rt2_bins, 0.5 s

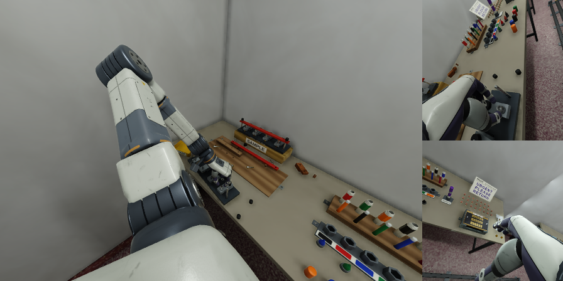R 338 -498 434, 0 0 -100, 100 0 0, 96, tips 15 -12 123, 21 106 124, 4 106 125, -13 107 122, -28 104 102. L 287 430 73, 1 -2 -100, -79 61 -2, 8, tips 15 -30 124, 15 -64 126, 7 -43 74, -10 -40 66, -22 -39 60. Base. Head 67 36. Camera 84 80 609, 32 74 -59, 92 -40 0

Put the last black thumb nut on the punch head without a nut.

0 128 128 128 128 128 128 0 128 128 128 128 128 128 128 128 128 128 128 128 128 128 128 146 144 137 125 130 149 200 128 135 128 128 121 128 128 128 128 128 128 128 128 128 128 128 128 128 128 128
